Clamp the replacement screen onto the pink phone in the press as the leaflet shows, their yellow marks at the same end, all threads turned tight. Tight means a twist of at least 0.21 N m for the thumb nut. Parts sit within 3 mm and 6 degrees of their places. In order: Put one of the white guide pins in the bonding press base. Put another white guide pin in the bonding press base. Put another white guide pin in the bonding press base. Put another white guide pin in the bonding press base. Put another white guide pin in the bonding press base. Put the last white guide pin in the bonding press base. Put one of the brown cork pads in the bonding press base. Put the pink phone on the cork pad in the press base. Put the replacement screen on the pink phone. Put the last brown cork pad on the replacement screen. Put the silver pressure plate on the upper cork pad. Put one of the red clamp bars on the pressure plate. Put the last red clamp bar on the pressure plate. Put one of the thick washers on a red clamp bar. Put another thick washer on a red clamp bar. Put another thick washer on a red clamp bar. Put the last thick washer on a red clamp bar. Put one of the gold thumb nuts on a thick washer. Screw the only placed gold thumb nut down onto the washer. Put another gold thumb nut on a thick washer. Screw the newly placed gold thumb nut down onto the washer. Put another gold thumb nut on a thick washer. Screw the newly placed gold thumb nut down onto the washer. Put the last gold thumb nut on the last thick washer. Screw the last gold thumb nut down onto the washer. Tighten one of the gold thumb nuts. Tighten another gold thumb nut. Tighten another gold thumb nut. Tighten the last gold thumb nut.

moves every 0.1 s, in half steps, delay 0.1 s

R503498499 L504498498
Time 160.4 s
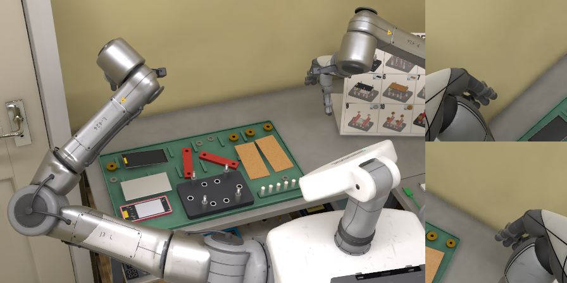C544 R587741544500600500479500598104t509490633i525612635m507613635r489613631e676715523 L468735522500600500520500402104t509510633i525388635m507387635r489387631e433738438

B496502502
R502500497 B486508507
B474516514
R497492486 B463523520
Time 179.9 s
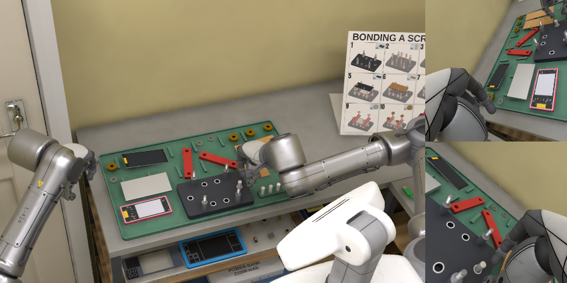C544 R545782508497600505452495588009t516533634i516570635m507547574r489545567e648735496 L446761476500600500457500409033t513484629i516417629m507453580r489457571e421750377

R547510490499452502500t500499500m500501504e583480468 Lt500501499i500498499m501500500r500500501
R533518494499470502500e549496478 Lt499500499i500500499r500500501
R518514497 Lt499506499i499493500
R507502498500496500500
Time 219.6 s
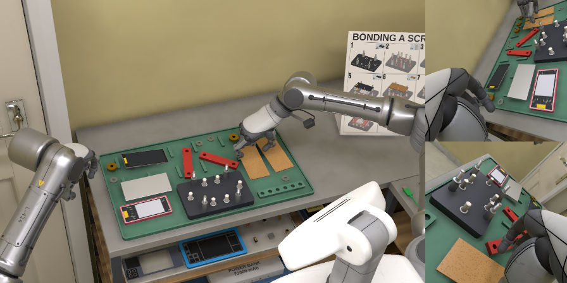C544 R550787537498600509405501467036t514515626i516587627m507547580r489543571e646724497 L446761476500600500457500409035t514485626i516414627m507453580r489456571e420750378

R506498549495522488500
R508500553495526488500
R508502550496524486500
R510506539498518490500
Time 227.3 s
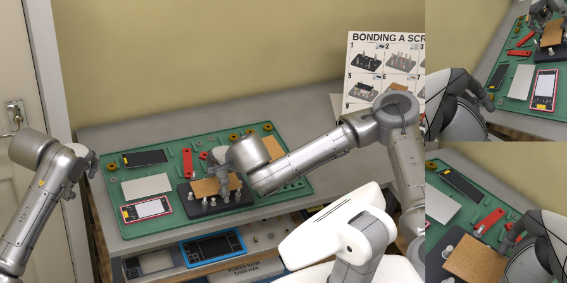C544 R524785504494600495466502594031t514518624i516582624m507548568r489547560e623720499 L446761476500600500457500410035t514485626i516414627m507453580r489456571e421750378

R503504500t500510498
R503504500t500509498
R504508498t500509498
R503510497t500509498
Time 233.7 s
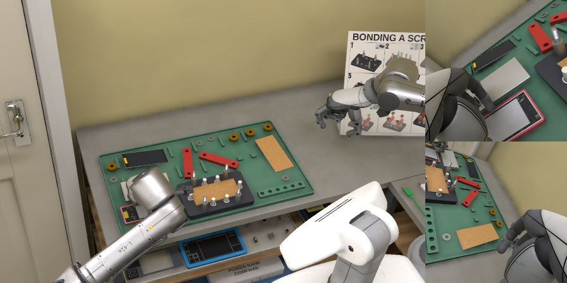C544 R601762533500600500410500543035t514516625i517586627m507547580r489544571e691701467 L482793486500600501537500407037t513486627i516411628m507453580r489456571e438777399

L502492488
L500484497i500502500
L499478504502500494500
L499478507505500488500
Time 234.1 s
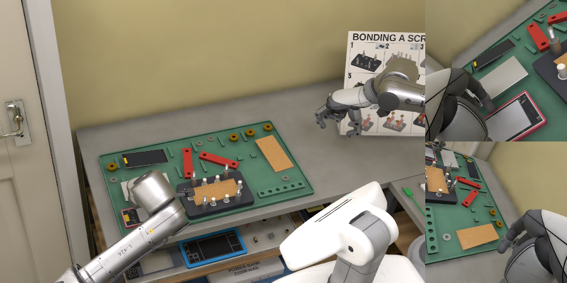C544 R601762533500600500410500543035t514516625i517586627m507547580r489544571e691701467 L482792484500600500537500407036t513486627i516413628m507453580r489456571e438777399

L498480509505500488500
L499482507505500488500
L500488503
hold
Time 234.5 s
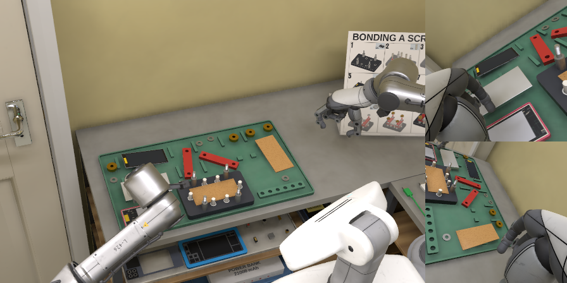C544 R601762533500600500410500543035t514516625i517586627m507547580r489544571e691701467 L483787487510599504537500407036t513486627i516413628m507453580r489456571e437777398

hold
L499514494500502500500
L501528493500504500500
L499530494
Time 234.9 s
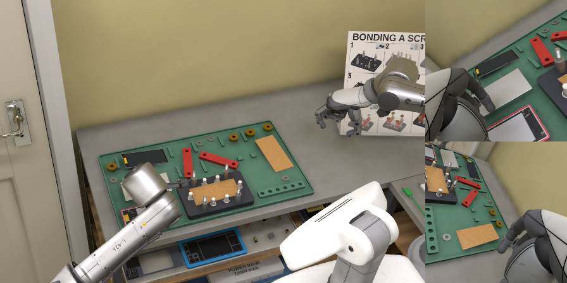C544 R601762533500600500410500543035t514516625i517586627m507547580r489544571e691701467 L483788487510599504536500407036t513486627i516413628m507453580r489456571e437777398

L500526497t500499498i500501498
L500518497t501496495i500504495
L500508497t501496496i500504496
L500504497t501497498i500499501
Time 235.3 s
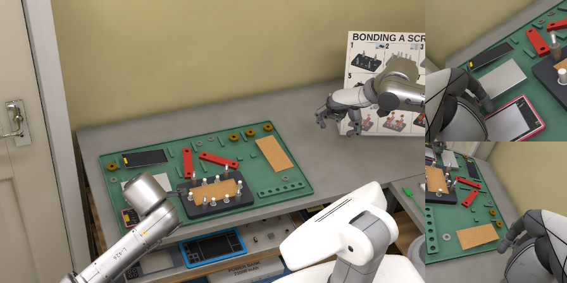C544 R601762533500600500410500543035t514516625i517586627m507547580r489544571e691701467 L483794486510599504535500406032t514483623i516416625m507453580r489456571e438780395

hold
Lt499500504i500504499r500500499
Lt499498503i501510496m500500497r500500497
L498500499i501508497
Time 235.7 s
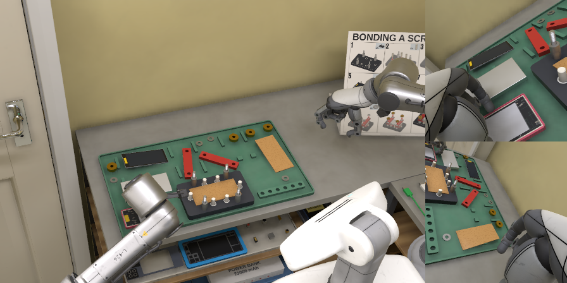C544 R601761533500600500410500543035t514516625i517586627m507547580r489544571e691701467 L483794486510599504535500406032t514483624i516416625m507453580r489456571e438780395

L498500499t500495500m500500496r500500497
L500498497t500495500m500500497r500500497
L500496497t500495500m500500497
L500496497t500496500r500499498
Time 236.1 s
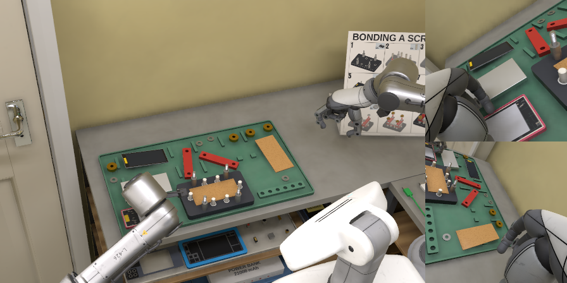C544 R601762533500600500410500543035t514516625i517586627m507547580r489544571e691701467 L483794486510599503535500406031t514482625i516418624m507453575r489456567e438780395

L500496497
L500494497t500495499i501506498m500500498r500499498
L500488497
L498476499t500492498i501508498m500500497r500499497
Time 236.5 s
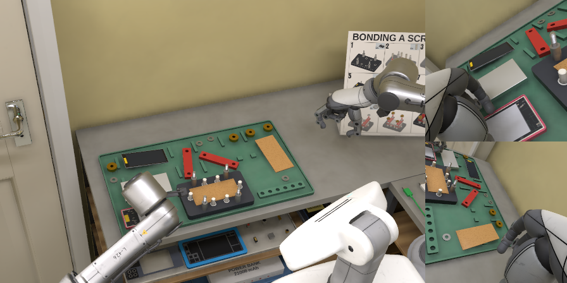C544 R601762533500600500410500543035t514516625i517586627m507547580r489544571e691701467 L483793486510599503535500406031t514482625i517418623m507453573r489455564e438780395

L500462500t501491498m500499497
L501442498t501491498r500499498
L507426501t501491498m500499498r500499498
L540428515
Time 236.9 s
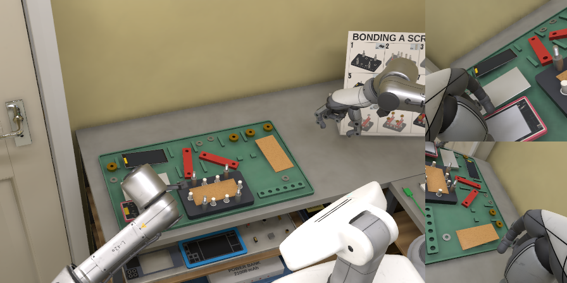C544 R601762533500600500410500543035t514516625i517586627m507547580r489544571e691701467 L483786486510599504535500406031t514482625i517418624m507452570r489454562e437776398

L577440529e526452588
L604464541e524428594
L615486545e539440594
L617498544e557458591
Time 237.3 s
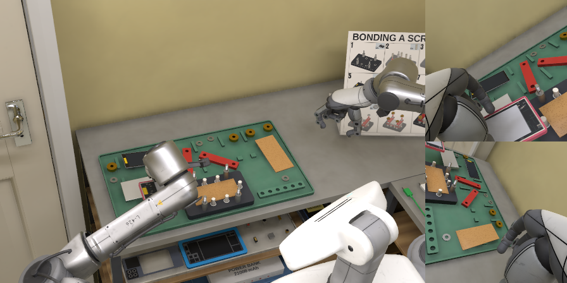C544 R601762533500600500410500543035t514516625i517586627m507547580r489544571e691701467 L500774494509600503535500406031t514482625i517418624m507451568r489453560e443762420

L611502542501502498500e563470580
L590518532e558492558
L566534523e546512535
L535540511e528524513
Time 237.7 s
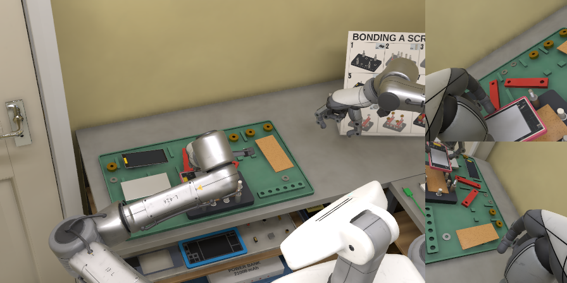C544 R601762533500600500410500543035t514516625i517586627m507547580r489544571e691701467 L522777502509600503534500406031t514482625i517418624m507451568r489453560e456759434

L512534502
L501520498
hold
hold
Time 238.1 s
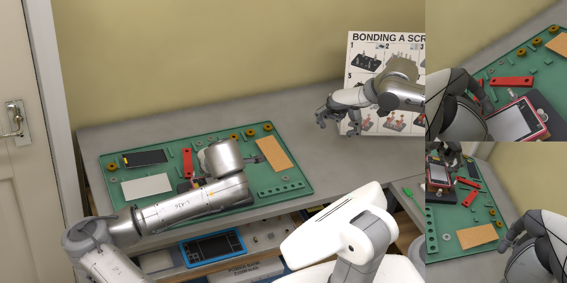C544 R601762533500600500410500543035t514516625i517586627m507547580r489544571e691701467 L525783504510599503534500406031t514482625i517418624m507451568r489453560e457762434

hold
L496498499500498490500
L493500499500498482500
L494504498
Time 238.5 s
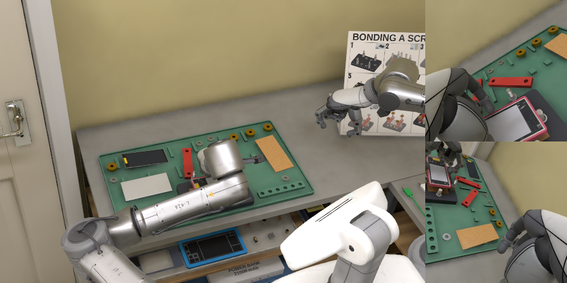C544 R601762533500600500410500543035t514516625i517586627m507547580r489544571e691701467 L525783504515599504535498406031t514482625i517418624m507451568r489453560e456765432

L497504497501500496500
L500506497
L500506497
L500504497
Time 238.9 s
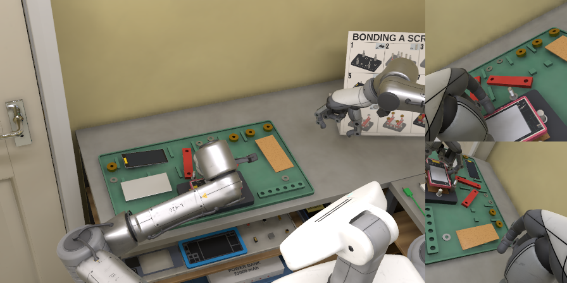C544 R601762533500600500410500543035t514516625i517586627m507547580r489544571e691701467 L525784504518598504535497406031t514482625i517418624m507451568r489453560e455766431

L500504497
L500506497
L498508499
L498508499
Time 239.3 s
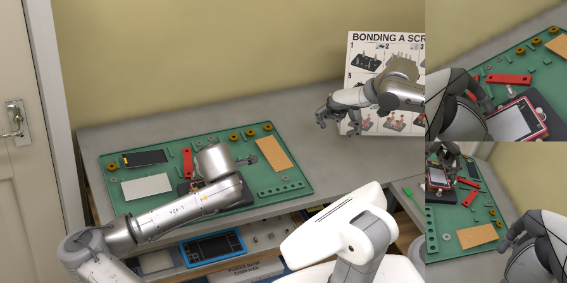C544 R601762533500600500410500543035t514516625i517586627m507547580r489544571e691701467 L525786504518598504535497406031t514482625i517418624m507451568r489453560e455767430

L500508497
L498508496
L498508496
L500504497
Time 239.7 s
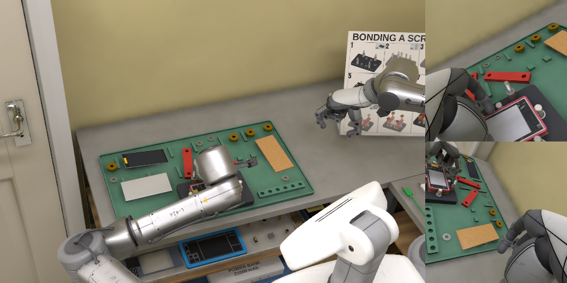C544 R601762533500600500410500543035t514516625i517586627m507547580r489544571e691701467 L525788504518598504535497406031t514482625i517418624m507451568r489453560e455768429

L500502497
L498500499
hold
hold
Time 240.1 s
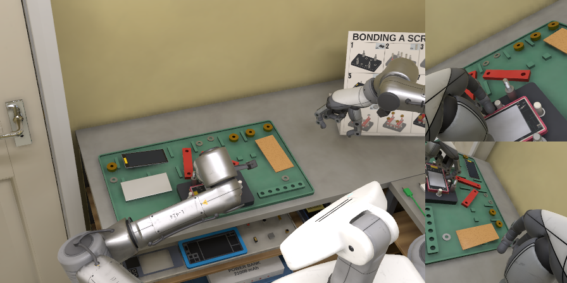C544 R601762533500600500410500543035t514516625i517586627m507547580r489544571e691701467 L525789504518598504535497406031t514482625i517418624m507451568r489453560e456769429

hold
L500498497499500502500t500496499i500505499
Lt500500499i500501500
L500496497t500501501i500499500
Lt500501502
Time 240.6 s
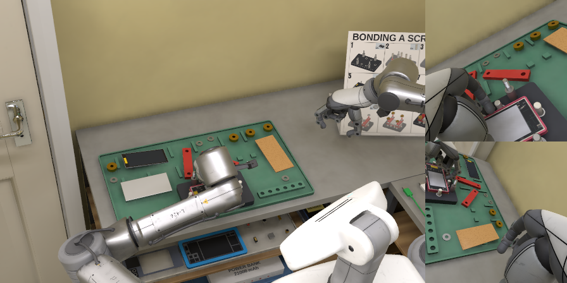C544 R601762533500600500410500543035t514516625i517586627m507547580r489544571e691701467 L525789504518598503535497406032t514483624i516418624m507451568r489453560e456768430

Lt500501502i500498501m500500501r500500501
Lt500501501i500496504m500501505r500502505
L498496499t500501500m500500506r500503507
L498494499i500498502m500501506r500501505
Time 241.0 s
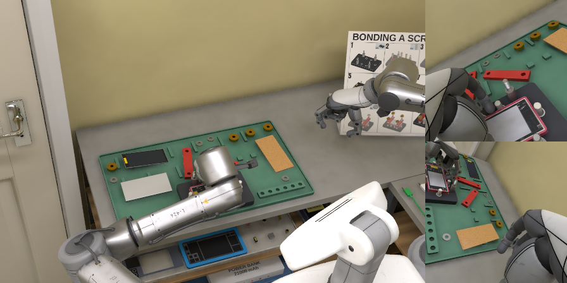C544 R601762533500600500410500543035t514516625i517586627m507547580r489544571e691701467 L525789504518598503535497406035t514484626i516414627m507452572r489455564e456768430

Lm500501505r500501504
Lm500501504r500500503
Lm500500503r500501503
Lm500500502
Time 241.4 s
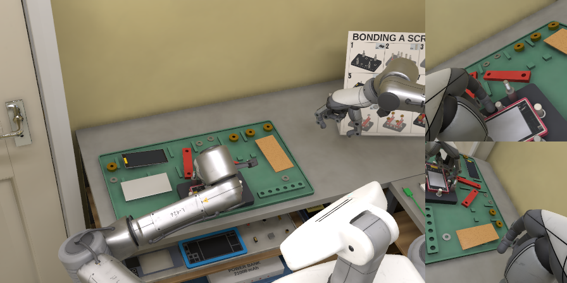C544 R601762533500600500410500543035t514516625i517586627m507547580r489544571e691701467 L525788504518598503535497406035t514485626i516414627m507453578r489456569e456768430

Le496488502
L500498497m500500501r500500501e479454506
Le467416512
Le467402512
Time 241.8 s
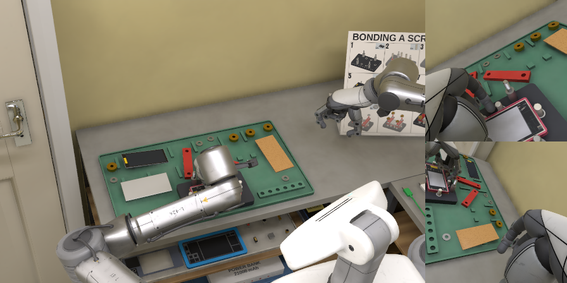C544 R601762533500600500410500543035t514516625i517586627m507547580r489544571e691701467 L525788504518598503535497406035t514485626i516414627m507453580r489457571e454764430

Le471396510
Le481396510
Le491396511
Le498396512
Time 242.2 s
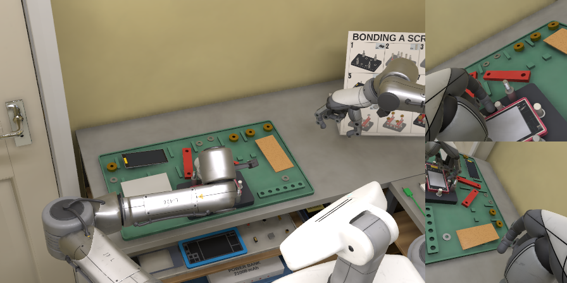C544 R601762533500600500410500543035t514516625i517586627m507547580r489544571e691701467 L525789504517598503535497406035t514485626i516414627m507453580r489457571e447736433

Re495498503 Le504406511
L497496497e505444504
Le502480501
hold
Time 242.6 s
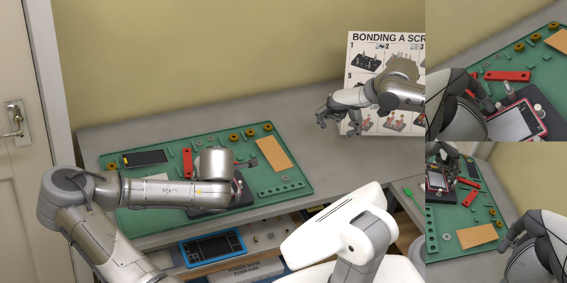C544 R601761533500600500410500543035t514516625i517586627m507547580r489544571e690700467 L525788504517598503535497406035t514485626i516414627m507453580r489457571e448723434

hold
hold
L500482497t501498498i500502498
L498464499t500497500i500503500r500500499
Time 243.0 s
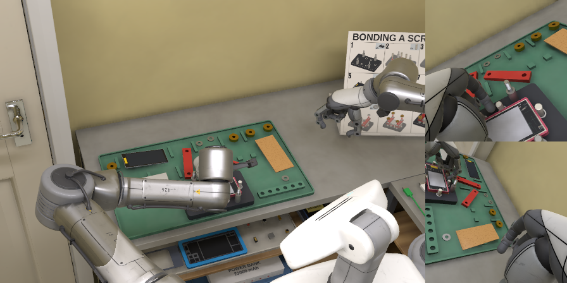C544 R601762533500600500410500543035t514516625i517586627m507547580r489544571e690700467 L525788504518598503535497406035t514485626i516414627m507453580r489457571e448722434

L489448504500500503500t500500499i500501499r501500500
L474442512499500504500t500500501i500501500
L446456531498500509500t500496500i501504499m500500498r500500499e495460488
L421476549497500513500t500500499i500500499m499500500r499500500e496468489
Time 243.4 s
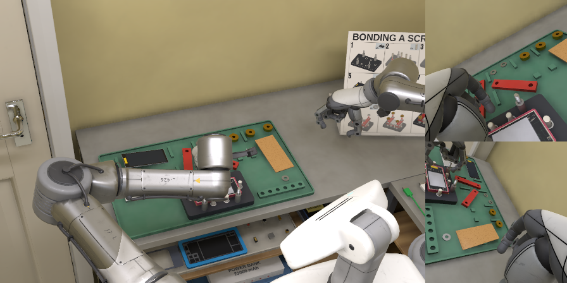C544 R601762533500600500410500543035t514516625i517586627m507547580r489544571e690700467 L523779506516599503535497406033t514484625i516416626m507453580r490457571e447716433

L406488558496500515500t500499499i500500499
L401494561494500516500t500502499i499497500m500500501r500500501
L400498562496502517500t500501499i500499500
L401498561498502519500i500499500
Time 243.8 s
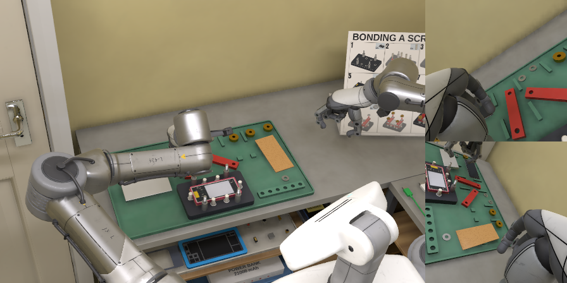C544 R601762533500600500410500543035t514516625i517586627m507547580r489544571e690700467 L503776518505600499535497406031t514482625i516417625m506453580r489457571e446711430

L403502558499500517500e511500512
L410510553497500516500
L434530539498500512500
L459552521
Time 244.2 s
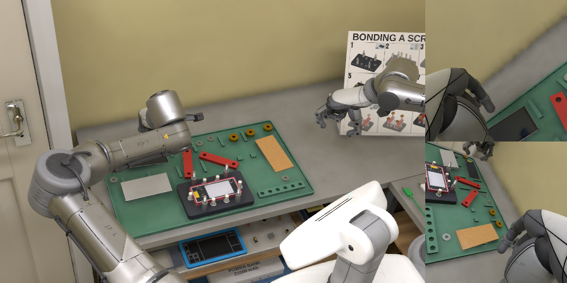C544 R601761533500600500410500543035t514516625i517586627m507547580r489544571e691700467 L482777531493600495534498406032t514483624i516416625m507453580r489457571e448711432

L481552508502500504500
L494540501
L500520497
hold
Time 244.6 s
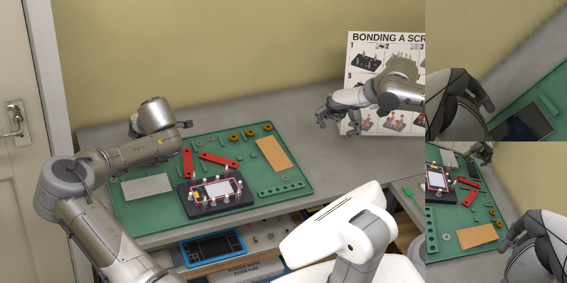C544 R601762533500600500410500543035t514516625i517586627m507547580r489544571e691700467 L476787534490599495534499406032t514483624i516416625m507453580r489457571e448718434

hold
hold
L500514497
L502528494
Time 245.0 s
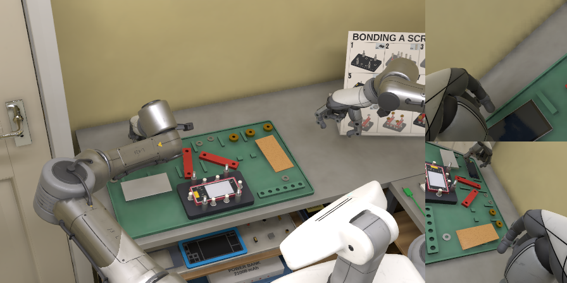C544 R601762533500600500410500543035t514516625i517586627m507547580r489544571e691700467 L476788534490599495534499406032t514483624i516416625m507453580r489457571e448718434

L501532496e506518508
L498526496t500499499i500501498e506516508
L498516496t501495498i500505498e502510501
L498508496
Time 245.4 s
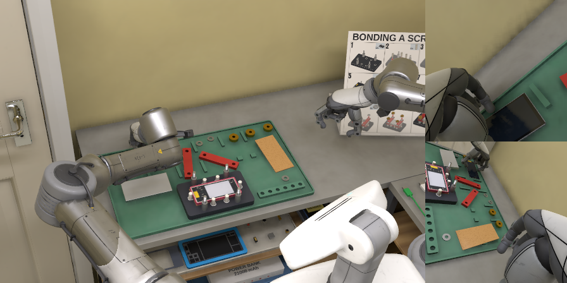C544 R601762533500600500410500543035t514516625i517586627m507547580r489544571e691700467 L476794534490599495534499406031t514482623i516417624m507453580r489457571e448722434

L500502497t500500501i500501500
L500504497t500497501i501504499m500500499r500500499
Lt500496501i501505499m500500496r500500497
Lt500496500
